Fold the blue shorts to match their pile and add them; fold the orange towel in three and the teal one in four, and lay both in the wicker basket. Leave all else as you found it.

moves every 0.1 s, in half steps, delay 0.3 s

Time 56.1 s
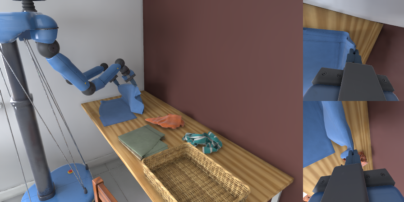C524 R467640649547585526576447538004e393619576 L419667729547585525571447545004e336627658

hold
hold
R490502493 L493500496
R477506487501500496500 L484504491
R464510481502500494500 L477506487503498497500
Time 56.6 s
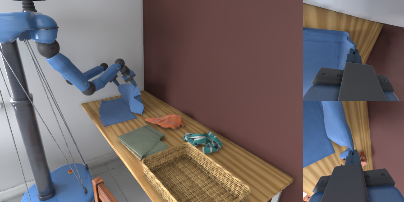C524 R467641649546585526576447538004e393619576 L419667729547585525571447545004e336627658

R455514475504502495500 L471506486
R454516472504502495500 L469510483503500497500
R455518475504500495500 L471512484501500496500
R455520477504500495500 L473512486502500494500
R457522475504500495500 L473512486504500495500
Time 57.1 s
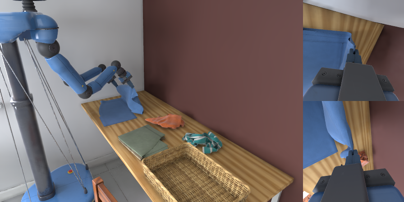C524 R458644645550583527574444536004e384626569 L413669726548583527570445545004e329631652

R457524475502500494500 L475512485503500497500
R457526475504502495500 L477512485503500497500
R457526475504502495500 L475514485504500495500
R459528476504500495500 L477514485504500495500
R461528476504500495500 L479512486502500494500
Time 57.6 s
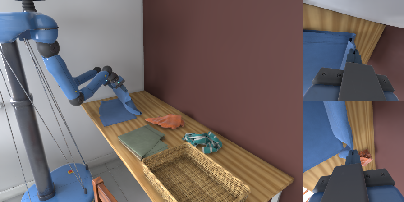C524 R446650638554579529571439535004e373633557 L406672721552581528568441544004e322634645

R461530476504502495500 L479514488502500494500
R461532476504502495500 L479516488504500495500
R461532476504500495500 L480516488504500495500
R462534479504500495500 L480516488504500495500
R464536479505500495500 L480516488504500495500
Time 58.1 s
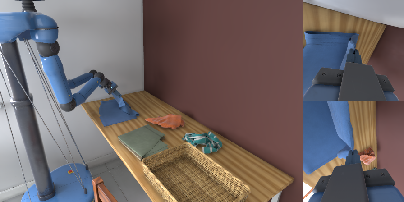C524 R435658631558575531568434532004e364636544 L400676718556577530565437542004e315636638

R464536479506500493500 L480518488504500495500
R466538480504502493500 L482518489504500495500
R468540481504502495500 L484518489502498494500
R468540481504500495500 L482520489502500494500
R468540481504500495500 L482520491504500495500
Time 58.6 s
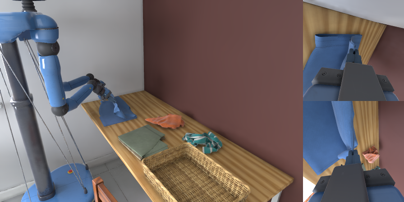C524 R424668625562571534565429528004e358636531 L394681714559574532562433540004e310636632

R468540481504500495500 L484520491503500497500
R470542481504500495500 L486520492503500497500
R472542482504500495500 L484520489504500495500
R472544482504500495500 L484522489504500495500
R473544484504500495500 L486522492
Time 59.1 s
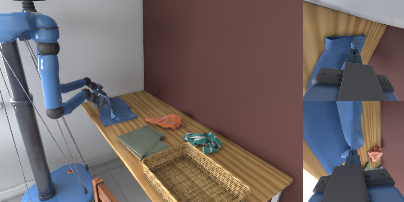C524 R416680620566566536561425526004e356635521 L390687711562571534559429539004e306636627

R479534488502500494500 L489516495501500496500
R486524490501500496500 L492512498
R493514494 L496506499501498498500
hold
L500498500
